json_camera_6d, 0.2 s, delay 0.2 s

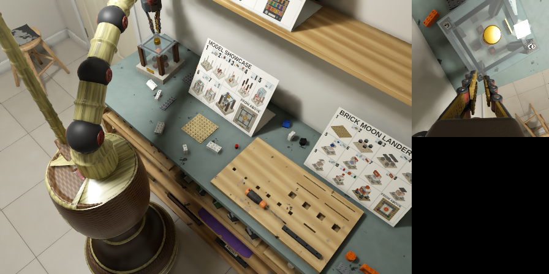R -266 -570 1787, 1 59 81, -90 35 -24, 15. Base. Camera 1298, -1 -59 -81
{"arm": {"position": [-0.266, -0.570, 1.787], "rotation": [0.427, 0.729, -0.535, -0.904, 0.351, -0.242], "gripper": 0.015}, "base": [0.000, 0.000, 0.000]}

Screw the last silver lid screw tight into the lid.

{"arm": {"position": [-0.269, -0.569, 1.782], "rotation": [0.893, 0.359, -0.269, -0.449, 0.726, -0.520], "gripper": 0.015}, "base": [0.000, 0.000, 0.000]}
